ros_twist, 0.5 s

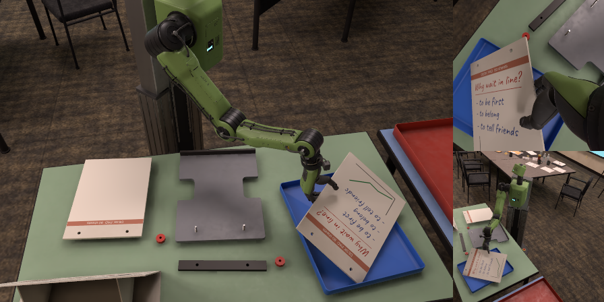R 671 -115 145, 60 47 -65, -39 -54 -75, 43, tips 13 17 124, 22 78 125, 4 74 125, -13 74 122. Base. Camera 887 -963 1170, -42 57 -71, 81 59 -1

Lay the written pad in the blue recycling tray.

twist: {linear: {x: -0.016, y: -0.026, z: -0.123}, angular: {x: -0.01, y: 0.35, z: -0.17}}
gripper: {position: 0.055}
thumb: {thumb_x: 0.002, thumb_y: -0.007, thumb_z: 0.000}
index: {index_x: -0.001, index_y: 0.012, index_z: 0.000}
middle: {middle_x: 0.000, middle_y: 0.008, middle_z: 0.000}
ring: {ring_x: 0.000, ring_y: 0.008, ring_z: 0.000}
cmd_vel: {linear: {x: 0.000, y: 0.000}, angular: {z: 0.000}}
